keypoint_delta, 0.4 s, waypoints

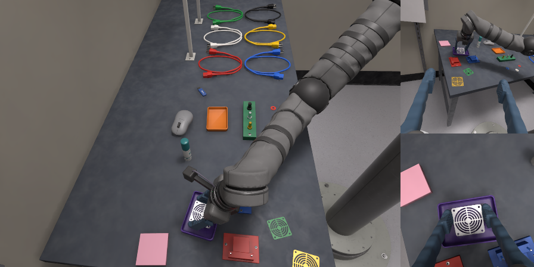R -50 645 239, -42 90 13, 30 0 95, 59. L 372 432 27, -78 40 49, 52 -5 85, 124. Camera 1451, -6 78 62, 100 7 0

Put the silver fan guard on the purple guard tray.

R500500500496501487504501512 L500500500
